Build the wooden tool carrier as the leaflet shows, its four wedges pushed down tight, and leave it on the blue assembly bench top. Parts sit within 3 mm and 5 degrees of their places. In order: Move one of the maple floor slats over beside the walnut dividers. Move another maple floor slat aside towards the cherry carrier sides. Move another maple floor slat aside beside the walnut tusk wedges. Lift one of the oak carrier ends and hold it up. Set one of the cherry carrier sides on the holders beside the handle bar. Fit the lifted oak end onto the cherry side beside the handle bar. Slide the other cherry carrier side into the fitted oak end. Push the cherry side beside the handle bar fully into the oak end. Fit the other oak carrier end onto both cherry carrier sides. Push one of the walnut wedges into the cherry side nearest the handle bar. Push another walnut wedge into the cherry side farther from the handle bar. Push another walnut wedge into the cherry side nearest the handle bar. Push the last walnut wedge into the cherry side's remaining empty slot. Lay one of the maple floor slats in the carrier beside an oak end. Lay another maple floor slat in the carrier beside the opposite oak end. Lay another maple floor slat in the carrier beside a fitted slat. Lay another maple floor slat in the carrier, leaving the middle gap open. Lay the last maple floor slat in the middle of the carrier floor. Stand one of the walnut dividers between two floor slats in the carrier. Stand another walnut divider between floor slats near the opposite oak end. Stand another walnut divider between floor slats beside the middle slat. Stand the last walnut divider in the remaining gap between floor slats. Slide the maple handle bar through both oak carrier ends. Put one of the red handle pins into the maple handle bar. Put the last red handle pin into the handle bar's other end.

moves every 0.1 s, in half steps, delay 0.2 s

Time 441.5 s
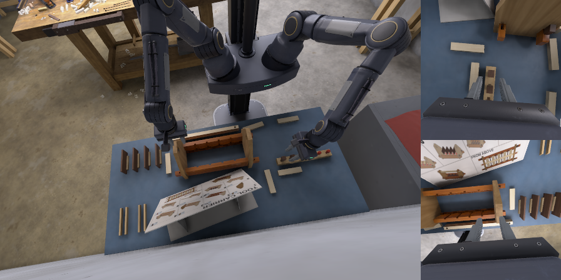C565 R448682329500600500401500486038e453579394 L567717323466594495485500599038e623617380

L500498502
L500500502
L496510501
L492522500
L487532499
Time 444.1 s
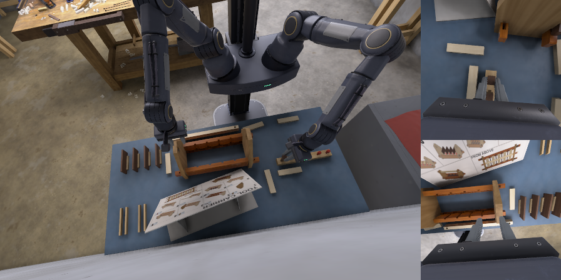C565 R448681329500600500401500486038e453579394 L563720323466594494484500599016e619617377

L395440507499502506500
L393448502499502506500
L407474498500502508500
L431508496498502507500
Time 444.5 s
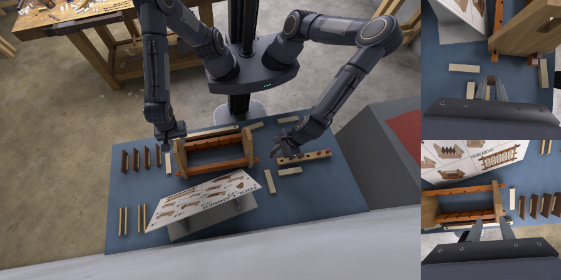C565 R448682329500600500401500486038e453579394 L544709324463593495485500599016e609611376

L456530496498500507500
L479534499e489532482
L492524502e497524488
hold
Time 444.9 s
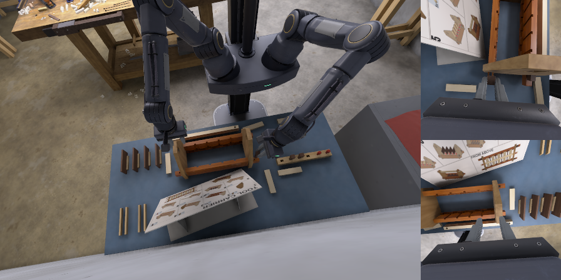C565 R448682329500600500401500486038e453579394 L531710323460591494486500599016e603614372

L500500502
hold
hold
L500508502
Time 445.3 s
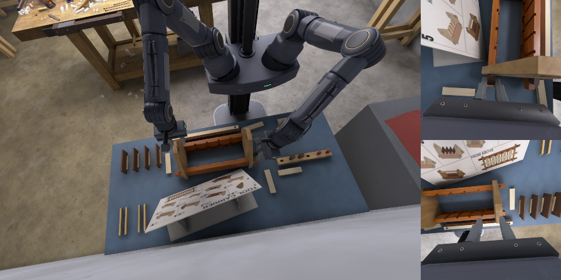C565 R448682329500600500401500486038e453579394 L530713323459591494486500599016e603617371

L499518502500498498500
L499530502
L500536502
L500540502
L500536502
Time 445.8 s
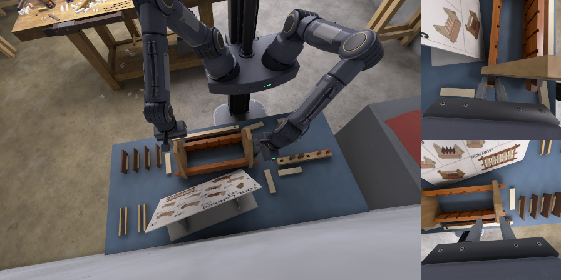C565 R448682329500600500401500486038e453579394 L530718323460591494485500599016e601620369

L499530502
L500522502
L500510502
hold
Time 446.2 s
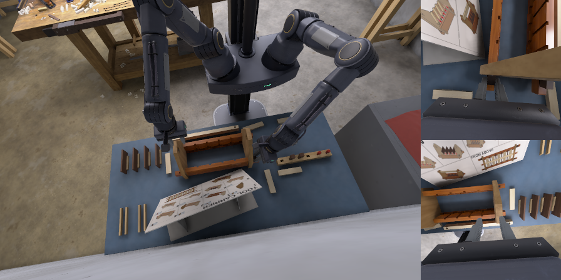C565 R448682329500600500401500486038e453579394 L529724323460591494485500599016e600623368

hold
L500502502500500500522
hold
hold
R500498502
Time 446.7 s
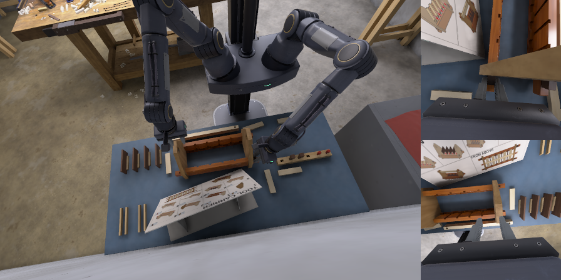C565 R448682329500600500401500486038e453579394 L529725323460591494485500599016e600624368

hold
hold
R504498501500498500500 L502494501
R522500497498492500500 L511478503
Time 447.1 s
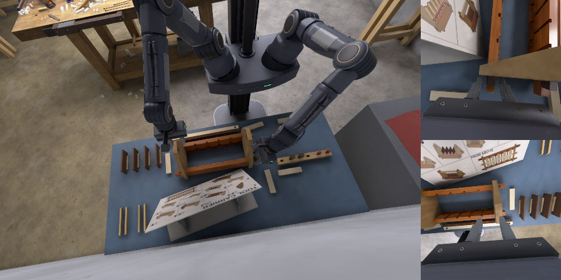C565 R448682329500600500401500486038e453579394 L529726323460591494485500599038e600624368

R545504491496484501500 L524458506500498500500
R576508483494472499500 L556446517501492496500
R605512476491460498500 L586444530502482493500
R621514474491454496500e517512467 L611454541503474489500
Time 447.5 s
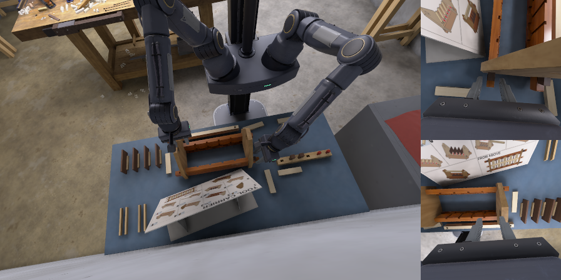C565 R457683326501600497403500474038e454579393 L535719324461592493483500598038e604618371

R628516475490452494500 L623466546505468486500
R630518476490452494500 L630472550504466484500
R631520478490454494500 L630474552507466486500
R632520482492454494500 L633472554507466486500
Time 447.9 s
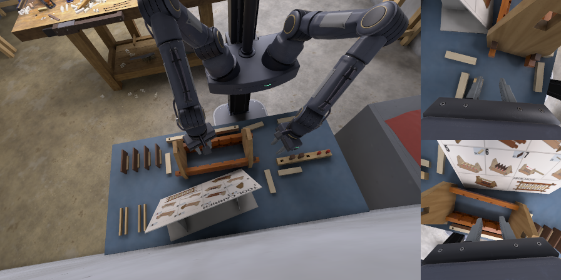C565 R478686321505600493415500448038e457581388 L555712331470595489465500594038e611605380

R630522484492454492500 L630474552509466487500
R632524486494454491500 L631472554509464487500
R631526490494454491500 L631472554511464487500
R627528495494456491500 L626472553511466487500
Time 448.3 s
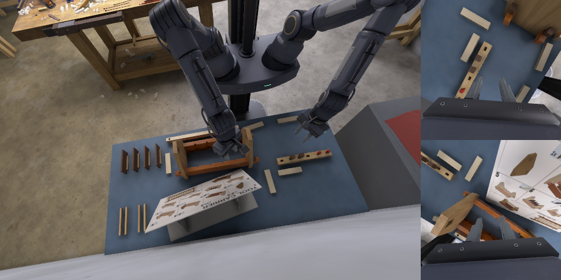C565 R509691316513599490440500420038e467587375 L586705343483598487440500580038e620591399

R630532499493456489500 L631470554512464489500
R629534505496458491500 L628470553512464489500
R629538512498460490500 L626470551514466490500
R624542517498460490500 L610472547512470491500
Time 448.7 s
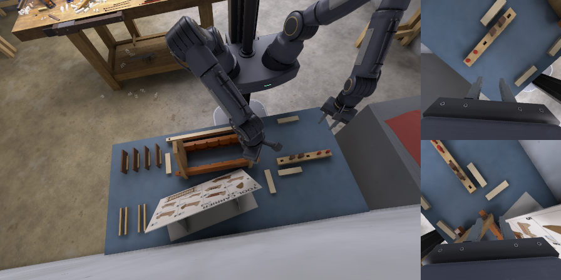C565 R536698316522597492468500405038e477596365 L613700354494599492422500563038e624584412

R619544522498462490500 L593476541511472493500
R618548528498462490500 L567480531507480494500
R611548530500466492500 L540488519505488497500
R596544532500470492500 L518492508
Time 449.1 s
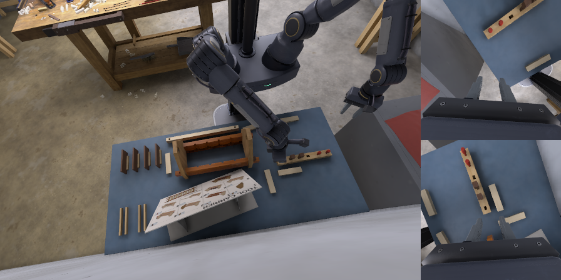C565 R561707320529596499495500400038e490608357 L633695362499600499411500547038e626582419

R581538529500476492500 L505496503
R552528520499484494500
R530520511500490498500
R510508506
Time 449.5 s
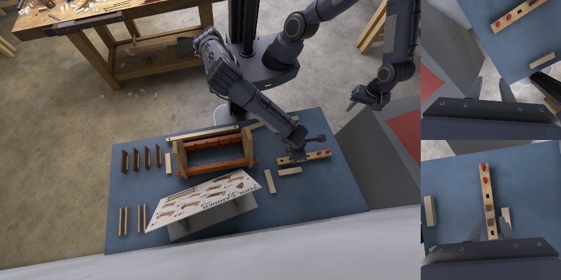C565 R579716325533594505513500401038e500619354 L635694363500600500410500544038e626582419

hold
hold
R498498500
hold
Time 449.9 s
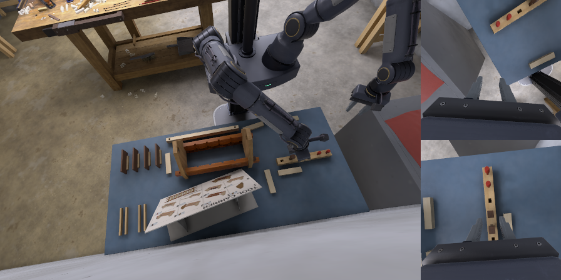C565 R580717325533594505515500401038e502620354 L635694363500600500410500545038e626582419

hold
R496498501 L497498503
R494498501 L494498501
hold
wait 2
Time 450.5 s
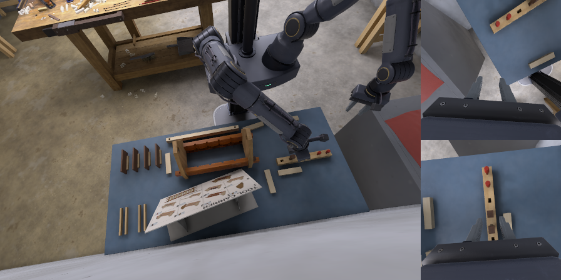C565 R580717325533594505515500401038e502620354 L635694363500600500410500545038e626582419

R502512501
R505524503
R509536504
R511536503
